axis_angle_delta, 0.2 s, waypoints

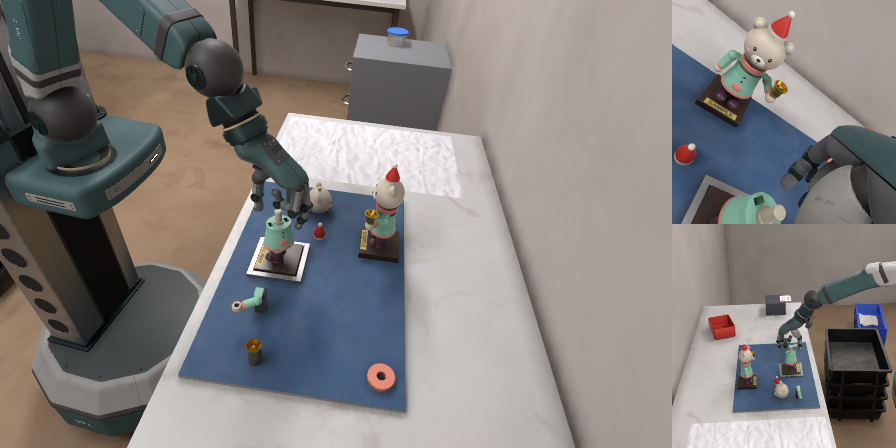R 556 -132 124, -11 -3 -99, 97 -21 -10, 40, tips 15 9 124, 15 84 125, 6 44 73. Camera 733 -616 554, -12 74 -66, 97 23 7

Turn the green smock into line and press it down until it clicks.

position: 0.2 0.1 -0.3; rotation: -0.06 0.83 0.55 9.0; gripper: 4.1; thumb: 0.0 -0.1 0.0; index: 0.0 0.1 0.0; middle: 0.0 0.0 0.0
